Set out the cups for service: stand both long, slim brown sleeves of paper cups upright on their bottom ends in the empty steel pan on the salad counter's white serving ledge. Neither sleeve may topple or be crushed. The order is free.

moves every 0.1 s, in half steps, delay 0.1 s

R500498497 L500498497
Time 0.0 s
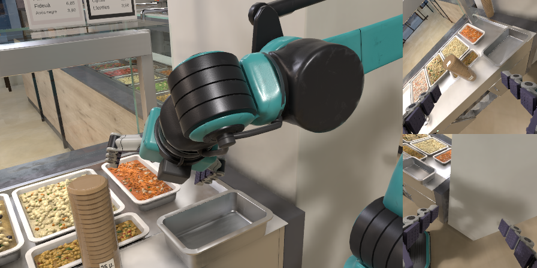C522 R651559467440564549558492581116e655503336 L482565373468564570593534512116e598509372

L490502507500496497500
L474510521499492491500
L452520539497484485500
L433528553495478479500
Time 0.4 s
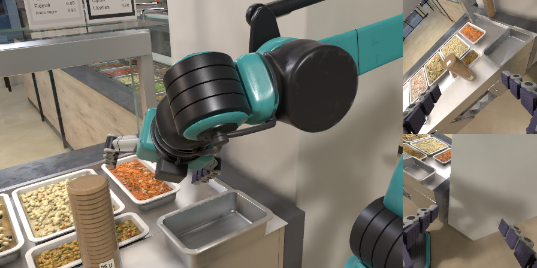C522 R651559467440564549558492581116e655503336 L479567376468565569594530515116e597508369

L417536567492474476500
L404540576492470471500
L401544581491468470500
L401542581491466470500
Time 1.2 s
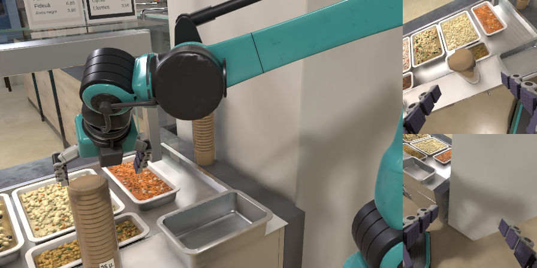C522 R651559468440564549558492581116e655503336 L450580399471580553590504543116e571503359

L462514532496486488500
L477506516498492494500
hold
L499498498
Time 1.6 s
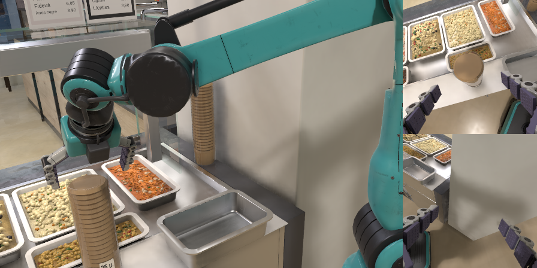C522 R651559468440564549558492581116e655503336 L445582404473582550588500548116e565503359

hold
hold
hold
hold
L504494495
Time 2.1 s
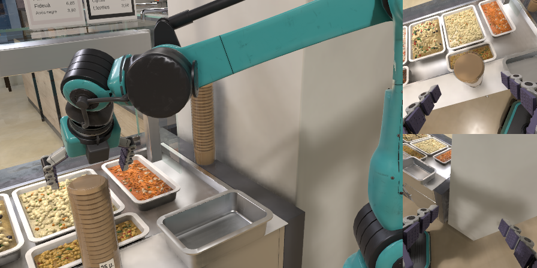C522 R651559468440564549558492581116e655503336 L445582404472582550587500549116e565503359

L505492494
hold
L502494496
hold
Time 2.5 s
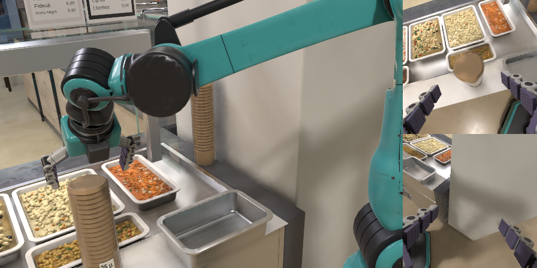C522 R651559467440564549558492581116e655503336 L446582403472582550587500548116e565503359

hold
L496510505
L492526516
L485546528
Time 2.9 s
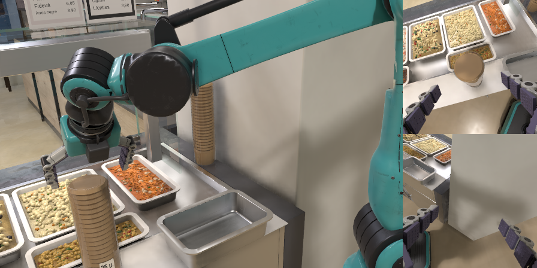C522 R651559467440564549558492581116e655503336 L445583404472582550587500549116e564503359

L480556534
L478562538
L480562537
L483556534
